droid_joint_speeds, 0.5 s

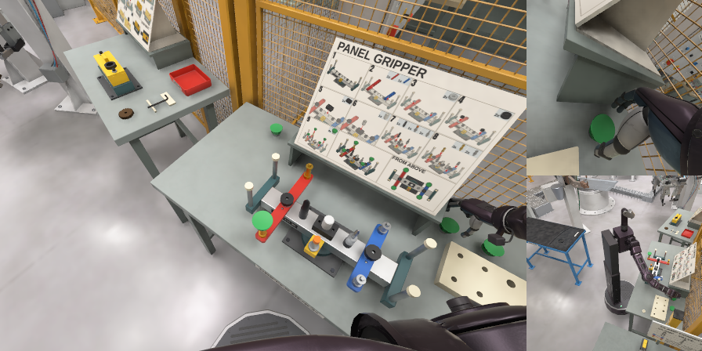R joints -6 57 11 46 99 -51 -68, 332 -592 49, 0 1 -100, 100 9 0, 65, tips 12 0 104, 20 78 105, 5 78 105, -9 34 56, -18 33 50. Torso joints 809. Base. Head -8 55. Camera 121 -14 691, 57 -8 -82, -14 -99 0

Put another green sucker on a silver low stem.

[0.33, -0.11, -0.09, -0.41, -0.04, -0.03, -0.32, 0.41, 0.000, 0.018, 0.000, 0.000, -0.019, 0.000, 0.000, -0.018, 0.000, 0.000, 0.000, 0.000, 0.000, 0.000, 0.000, 0.000, 0.000, 0.000, 0.000, 0.00, 0.00]
